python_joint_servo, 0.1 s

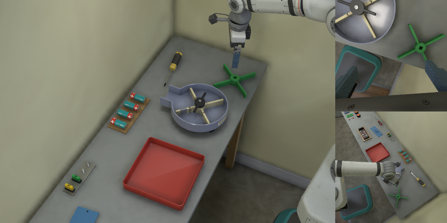R joints 12 26 89 0 65 -45, 605 -113 257, 0 0 -100, 56 -83 0, 110. Torso joints 487. Base. Camera 107 969 1268, 39 -53 -75, -81 -59 0
arm.servo_j([0.203, 0.446, 1.561, -0.003, 1.135, -0.794])
arm.gripper.move(0.110)
torso.move(0.487)
base.move(0.000, 0.000, 0.000)

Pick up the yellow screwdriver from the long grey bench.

arm.servo_j([0.204, 0.449, 1.559, -0.003, 1.136, -0.796])
base.move(0.037, 0.000, -0.038)
